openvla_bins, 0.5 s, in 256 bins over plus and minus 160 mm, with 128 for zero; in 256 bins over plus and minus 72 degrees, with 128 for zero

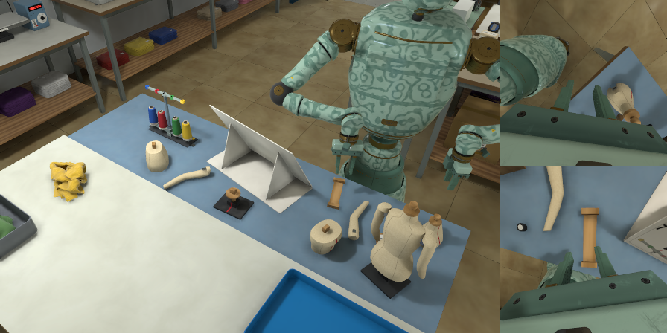R 366 15 1532, -3 90 44, -100 -6 7, 40. L 734 60 1449, 0 75 66, -9 66 -75, 37. Base. Camera 1135, 0 -75 -66

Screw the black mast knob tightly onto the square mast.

204 173 97 143 129 127 94 131 130 126 128 128 128 85 128 128 128
